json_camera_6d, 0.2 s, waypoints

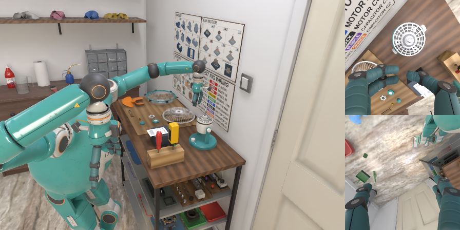R -191 144 691, -1 90 44, 15 -44 89, 126, tips 0 -75 146, 12 74 147, -12 74 147. L 142 -61 1436, -1 87 49, -38 45 -81, 13, tips 0 16 130, 12 -14 130, -12 -14 131. Base. Camera 821, 3 -90 -44
{"right": {"position": [-0.191, 0.144, 0.691], "rotation": [-0.988, -0.081, 0.133, 0.155, -0.436, 0.887], "gripper": 0.126, "thumb": [0.000, -0.075, 0.146], "index": [0.012, 0.074, 0.147], "middle": [-0.012, 0.074, 0.147]}, "left": {"position": [0.142, -0.061, 1.436], "rotation": [0.924, 0.200, -0.327, -0.383, 0.452, -0.805], "gripper": 0.013, "thumb": [0.000, 0.016, 0.130], "index": [0.012, -0.014, 0.130], "middle": [-0.012, -0.014, 0.131]}, "base": [0.000, 0.000, 0.000]}

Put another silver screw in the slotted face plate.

{"right": {"position": [-0.191, 0.144, 0.690], "rotation": [-0.988, -0.081, 0.133, 0.155, -0.435, 0.887], "gripper": 0.126, "thumb": [0.000, -0.075, 0.146], "index": [0.012, 0.074, 0.147], "middle": [-0.012, 0.074, 0.147]}, "left": {"position": [0.098, -0.070, 1.468], "rotation": [0.983, 0.114, -0.145, -0.182, 0.476, -0.861], "gripper": 0.013, "thumb": [0.000, 0.016, 0.130], "index": [0.012, -0.015, 0.130], "middle": [-0.012, -0.014, 0.131]}, "base": [0.000, 0.000, 0.000]}
